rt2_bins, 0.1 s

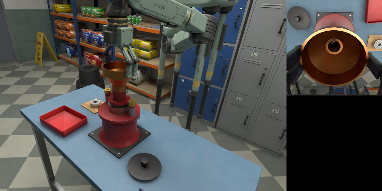R 759 97 287, 0 0 -100, -1 -100 0, 111. Camera 1177 531 512, -70 -54 -47, -63 78 5

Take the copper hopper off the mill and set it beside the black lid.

0 128 128 137 128 128 128 40
